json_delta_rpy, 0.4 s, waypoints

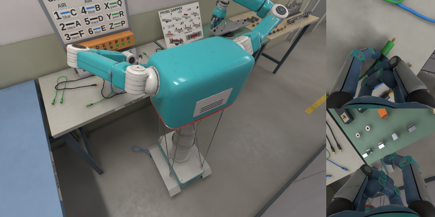R 400 -404 1118, 19 7 -98, -92 -33 -20, 0, tips 0 18 96, 15 0 123, 0 -16 68, -15 0 123. L 407 103 869, 6 -51 -86, 10 -85 51, 0, tips 0 -18 96, 9 0 121, 0 16 69, -7 0 121. Base. Camera -424 404 1597, 55 -29 -78, -45 -89 1

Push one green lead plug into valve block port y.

{"right": {"position": {"x": 0.1, "y": -0.1, "z": -0.2}, "thumb": {"thumb_x": 0.0, "thumb_y": 5.8, "thumb_z": -11.6}, "index": {"index_x": -0.1, "index_y": 0.0, "index_z": 0.0}, "middle": {"middle_x": 0.0, "middle_y": -0.1, "middle_z": 7.3}, "ring": {"ring_x": 0.1, "ring_y": 0.0, "ring_z": 0.0}}, "left": {"position": {"x": 29.5, "y": 13.7, "z": 18.6}, "rotation": {"roll": -2.1, "pitch": -0.3, "yaw": 22.2}, "thumb": {"thumb_x": 0.0, "thumb_y": -6.3, "thumb_z": -11.2}, "index": {"index_x": -11.2, "index_y": 0.0, "index_z": -6.2}, "middle": {"middle_x": 0.0, "middle_y": 0.5, "middle_z": 7.2}, "ring": {"ring_x": 12.4, "ring_y": 0.0, "ring_z": -7.8}}}
